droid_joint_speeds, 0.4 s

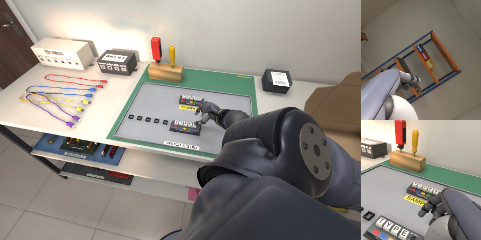R joints -53 30 35 130 17 -39 76, 330 -474 923, 51 19 -84, 54 -83 14, 21, tips 19 23 124, 15 74 126, 7 44 67, -10 40 60, -22 40 54. L joints 45 22 -9 129 -15 -83 116, 580 296 1397, 96 -24 13, -24 -97 -3, 96, tips 15 12 123, 21 -106 124, 4 -106 125, -13 -107 122, -28 -104 102. Torso joints 773. Base. Head -52 50. Camera 97 -61 1480, 39 -50 -77, -79 -61 0

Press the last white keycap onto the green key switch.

[-0.04, -0.39, 0.55, 0.08, 0.52, -0.28, -0.20, 0.74, -0.003, -0.001, 0.000, 0.000, 0.000, 0.000, 0.000, 0.000, 0.011, 0.000, 0.001, 0.008, -0.001, 0.000, 0.006, 0.00, 0.00, 0.00, 0.00, 0.00, 0.00, 0.00, 0.00, 0.000, 0.000, 0.000, 0.000, 0.000, 0.000, 0.000, 0.000, 0.000, 0.000, 0.000, 0.000, 0.000, 0.000, 0.000, -0.001, 0.000, 0.000, 0.000, 0.00, 0.00]
